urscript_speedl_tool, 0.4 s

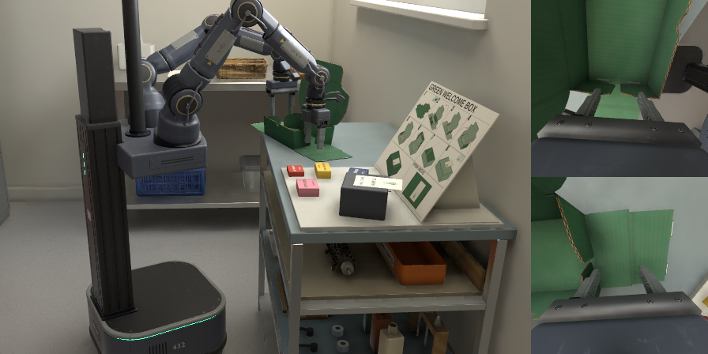R 171 518 1799, 0 100 0, 43 0 -91, 72. L 69 474 2059, 2 100 1, -90 2 -44, 67. Base. Camera 554, 1 34 94, 100 -2 0

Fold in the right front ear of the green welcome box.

speedl(in_tool([-0.052, -0.109, 0.004, 0.00, 0.00, 0.00]), a=5) # right
rq_move(89) # right
speedl(in_tool([0.000, 0.000, 0.000, 0.00, 0.00, 0.00]), a=5) # left
rq_move(96) # left
set_base([0.000, 0.000, 0.000])
